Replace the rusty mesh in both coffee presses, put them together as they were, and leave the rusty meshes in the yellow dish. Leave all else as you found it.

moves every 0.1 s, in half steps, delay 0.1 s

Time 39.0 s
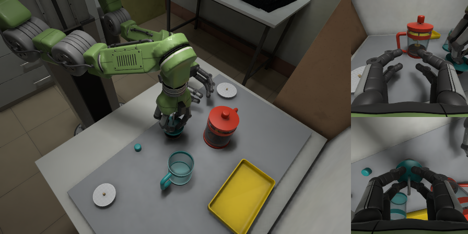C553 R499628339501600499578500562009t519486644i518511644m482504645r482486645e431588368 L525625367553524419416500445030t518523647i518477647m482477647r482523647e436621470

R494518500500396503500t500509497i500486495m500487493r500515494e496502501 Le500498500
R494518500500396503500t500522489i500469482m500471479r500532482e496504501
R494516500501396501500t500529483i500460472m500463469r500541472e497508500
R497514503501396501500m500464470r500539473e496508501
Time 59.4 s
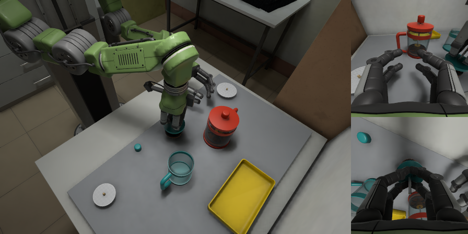C553 R499627340501600500526500597000t518497644i518505645m482503644r482494644e431586369 L525625367553524419416500445030t518523647i518477647m482477647r482523647e436621470

R494518503500382503500e497512503
R494518503500382503500e497510503
R494518503501382501500e497512503
R494518503501382501500e496512501
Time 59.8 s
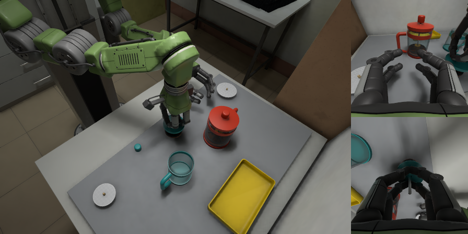C553 R499627340500600500443501582000t518497644i518505645m482502644r482494644e431586369 L525625367553524419416500445030t518523647i518477647m482477647r482523647e436621470

R494518503501380501500e497510503
R494518503500382503500e499516501 Le500498500
R494518503500382503500
R494510503501408501500
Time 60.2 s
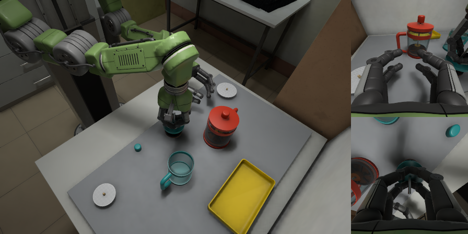C553 R499627340501600499400501508000t518497644i518505645m482502644r482494644e431587369 L525625367553524419416500445030t518523647i518477647m482477647r482523647e436621470

R496494501501454501500
R496488501
hold
R496494501
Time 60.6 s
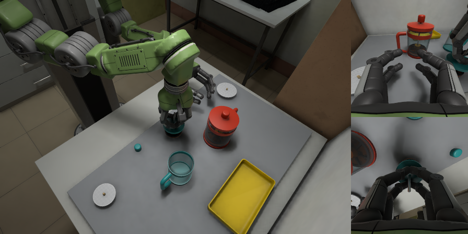C553 R499626341500600500403500478000t518497644i518505645m482503645r482494645e431588369 L525625367553524419416500445030t518523647i518477647m482477647r482523647e436621470

hold
hold
R499500501500548500500
R500500503500596500500
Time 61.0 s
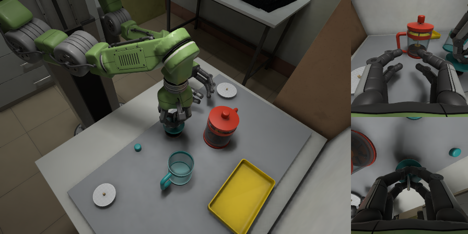C553 R499626341500600500400500492000t518497644i518505645m482503645r482494645e431587369 L525625367553524419416500445030t518523647i518477647m482477647r482523647e436621470

R500500503500612500500t500524484i500463474m500465473r500537474e494468503 Le501502499
R499498501500614500500t500518489i500471482m500472481r500529482
R497498500500614500500t500512493i500480489m500481488r500520489
R496500501500614500500t500505497i500489495m500490495r500511495
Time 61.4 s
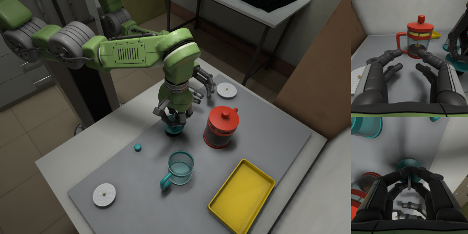C553 R499626341500600500422500563000t518496644i518506645m482503645r482493645e430581370 L525625367553524419416500445030t518523647i518477647m482477647r482523647e436621470

R497500500500616500500t500498500i500499500m500500499r500501500e497486500
R497500500500616500500i500499500m500500499r500500499
R497500500500614500500i500500499r500501499e499496499
R499498501500614500500i500499499e501508499 Le501504499
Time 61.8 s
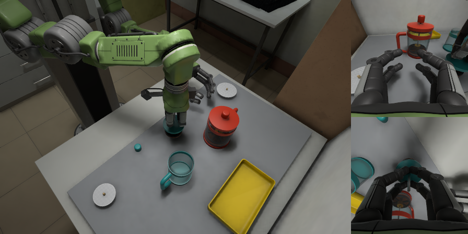C553 R499626341500600500498500600000t518493645i518506646m482505645r482492645e429577370 L525625367553524419416500445030t518523647i518477647m482477647r482523647e436621470

R499498501500614500500e500502500
R497498500500614500500t500513493i500482490m500481490r500518490e499498501
R496500501500616500500t500524484i500467476m500467475r500534476e499502501
R497500500500616500500t500526481i500464471m500463470r500537471e500500500
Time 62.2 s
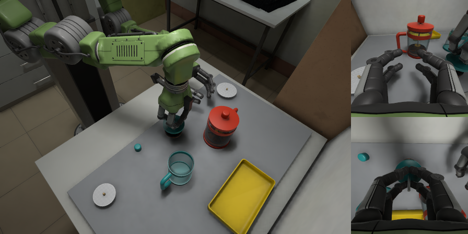C553 R499626341500600500575500566000t518494644i518505644m482504644r482493644e429578370 L525625367553524419416500445030t518523647i518477647m482477647r482523647e436621470

R499498501500614500500t500519487i500472480m500472479r500529480e500498500
R499500501500616500500t500512492i500480488m500481487r500520487e500502500
R497500500500616500500t500505497i500490495m500490494r500511494e500502500
R497498500500614500500t500499500i500499500m500499499r500501499e501500499
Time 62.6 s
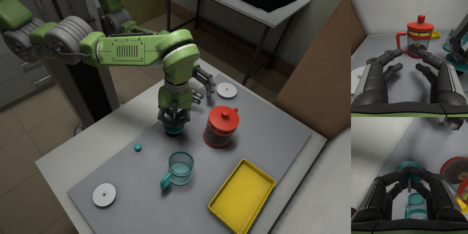C553 R499626341500600500599500484000t518495643i518505644m482504643r482494643e429578370 L525625367553524419416500445030t518523647i518477647m482477647r482523647e436621470

R497498500500614500500t500496501i500504502m500503501r500497501e500500500
R499500501500616500500e499500501
R499500501499616499500e500500500
R497498500500614500500t500512494i500483490m500483491r500517491e499502501
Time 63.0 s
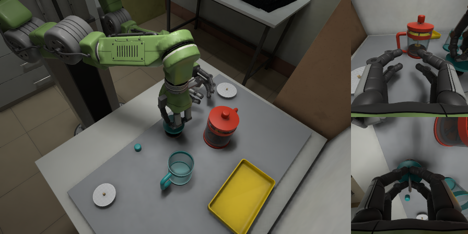C553 R499626341500600500541500409002t518490644i518508645m482506644r482491644e429578370 L525625367553524419416500445030t518523647i518477647m482477647r482523647e436621470

R496498501500614500500t500525485i500466475m500467476r500533477e500504500
R497498500500616500500t500529480i500462467m500462467r500539468e499500501
R499500501500616500500t500522486i500469477m500469476r500532477e500498500
R497502500500608500500t500515491i500477485m500477485r500523486
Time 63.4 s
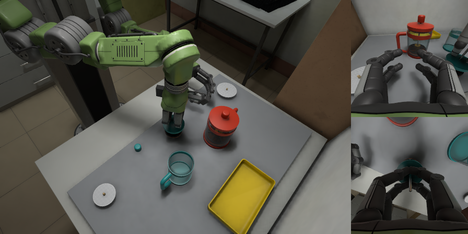C553 R499626341500600500467500406000t518495642i518504643m482503642r482494642e429578370 L525625367553524419416500445030t518523647i518477647m482477647r482523647e436621470

R496512501500566500500t500508495i500486492m500486492r500515492
R497520500499514499500t500501499i500495498m500495498r500505498
R497516500499456499500t500495501i500504502m500504502r500496502
R496512501500408500500t500502500i500496499m500495499r500505499
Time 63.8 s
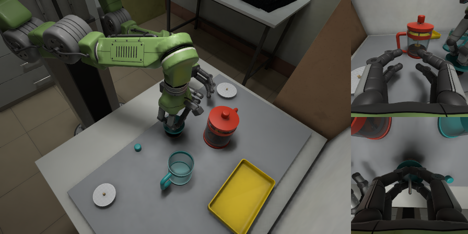C553 R499628341501600500437500422000t518493642i518505643m482504642r482493642e429577370 L525625367553524419416500445030t518523647i518477647m482477647r482523647e436621470

R497514500500386503500t500517492i500478487m500477486r500524487
R497514500500382503500t500529482i500463471m500462470r500538471
R497512500501382501500t500529482i500462470m500461469r500539470e504532499 Le500498500
R494512500501382501500i500461470r500539471e506534497 Le500496500
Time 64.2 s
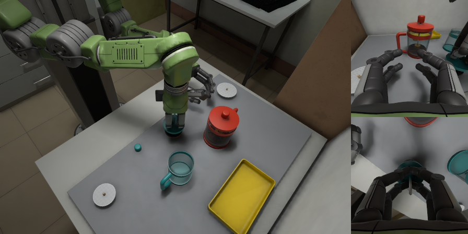C553 R499628341501600500515500401000t518496642i518505643m482503642r482494642e429581370 L525625367553524419416500445030t518523647i518477647m482477647r482523647e436621470

R494512500499382501500r500540471
R496512501499382501500t500527482i500460470m500461470
R497512500500382503500t500528482
R497514500500382503500i500459469m500460469r500541470
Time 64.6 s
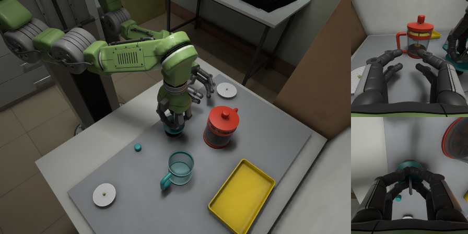C553 R499628341501600499590499457000t518497643i518505643m482503643r482494643e430587369 L525625367553524419416500445030t518523647i518477647m482477647r482523647e436620470

R497514500501382501500m500460468e500510500
R496514501501382501500t500528481e499500501 Le500504500
R497514503500382503500i500458468e497502503
R497514503500382503500t500529481m500459467r500542468e499506504
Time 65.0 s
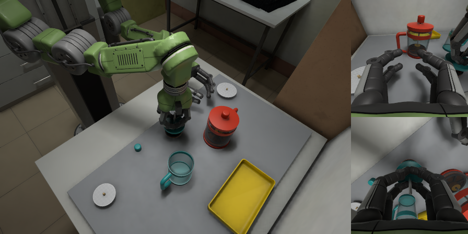C553 R499627341501600500591499542000t519497643i518506644m482503644r482494644e431586369 L525626367553524419416500445030t518523647i518477647m482477647r482523647e436621470

R497514503500382503500e500512500 Le500496500
R497516503501382501500e499510501
R497516503500382500500e499508501 Le500502500
R497516503500382500500e496508504
